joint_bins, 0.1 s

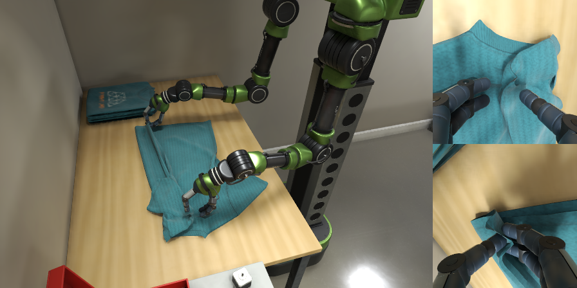R joints 4 5 98 -10 -34 -157, 663 -265 858, 50 4 -86, -83 32 -47, 0, tips 0 -6 144, 12 5 147, -12 4 145. L joints 13 -3 112 21 -48 151, 578 298 868, 40 4 -92, 91 -15 39, 35, tips 0 27 145, 12 -26 146, -12 -26 147. Torso joints 609. Base. Camera 706 952 1716, -23 -73 -64, -96 29 1

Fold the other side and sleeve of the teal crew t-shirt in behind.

128 128 128 128 128 128 0 128 128 128 128 128 128 128 128 128 127 132 130 124 118 133 70 128 128 128 128 128 128 128 128 128 128 128 128 128
